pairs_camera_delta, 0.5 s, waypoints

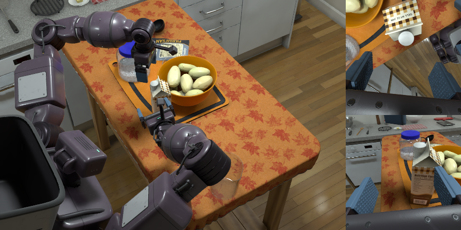R -69 -23 1645, -33 -60 72, 92 -38 11, 94. L -95 -166 1672, 3 67 75, -26 72 -64, 94. Camera 2329, -3 -67 -74

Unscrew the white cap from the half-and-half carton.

R: position x=+38 y=+1 z=+23 rotation rx=+4.6 ry=-1.3 rz=+13.0 | L: position x=-2 y=-2 z=-1 rotation rx=+0.0 ry=+1.0 rz=+1.2
